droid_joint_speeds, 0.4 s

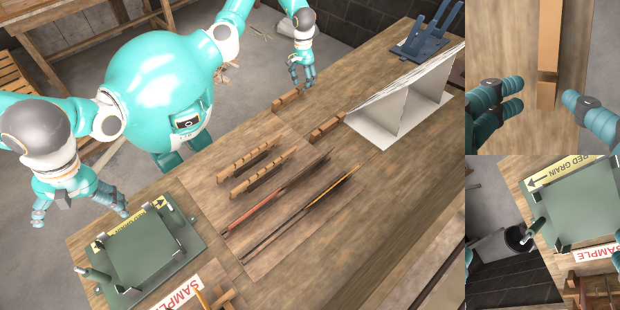R joints 34 138 12 103 -51 107 143, 349 -399 289, -11 -25 -96, 46 84 -28, 126, tips 0 -75 146, 12 74 147, -12 74 147. L joints 98 137 -79 139 -73 64 -166, 311 414 65, 18 -8 -98, -97 16 -19, 35, tips 0 27 145, 12 -25 147, -12 -25 146. Torso joints 391. Base. Camera 714 -305 742, -44 36 -82, 71 70 -7

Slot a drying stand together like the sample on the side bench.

[0.00, 0.00, 0.00, 0.00, 0.00, 0.00, 0.00, 0.00, 0.000, 0.000, 0.000, 0.000, 0.000, 0.000, 0.000, 0.000, 0.000, 0.04, -0.52, 0.64, 0.13, 0.14, 0.43, 0.82, 0.72, 0.000, 0.000, 0.000, 0.000, 0.000, 0.000, 0.000, 0.000, 0.000, 0.000, 0.000, 0.000, 0.000]
